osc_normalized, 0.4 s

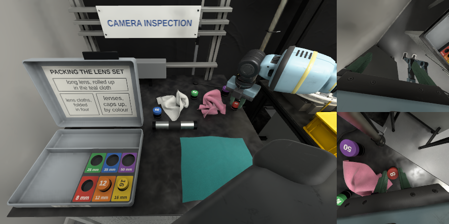R 458 -542 46, 5 -20 -98, -96 -26 0, 28. L 400 473 283, 0 0 -100, 0 -100 0, 110. Base. Head -30 45. Camera 201 -41 465, 61 -35 -71, -50 -87 0

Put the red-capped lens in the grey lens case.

[-0.008, 0.151, 0.353, 0.001, -0.005, 0.121, 0.57, 0.000, 0.000, 0.000, 0.000, 0.000, 0.000, -1.00, 0.000, 0.000, 0.000, 0.000, 0.000]
